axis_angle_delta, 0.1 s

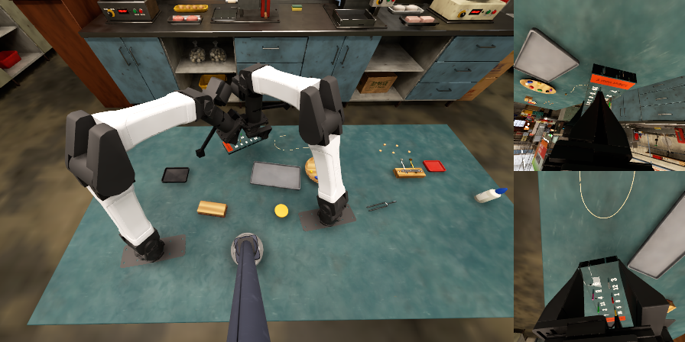R 427 -135 914, 0 4 -100, -95 -31 -1, 60. L 375 -13 932, 22 -52 -83, 93 37 1, 1. Camera -92 -13 1451, 53 -10 -84, -19 -98 0

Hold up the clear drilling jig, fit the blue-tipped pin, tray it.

right position: 0.0 0.0 0.0; rotation: -0.77 -0.58 -0.27 0.1; gripper: 5.0
left position: 0.0 0.0 0.0; rotation: -0.66 -0.75 -0.05 0.1; gripper: 0.0
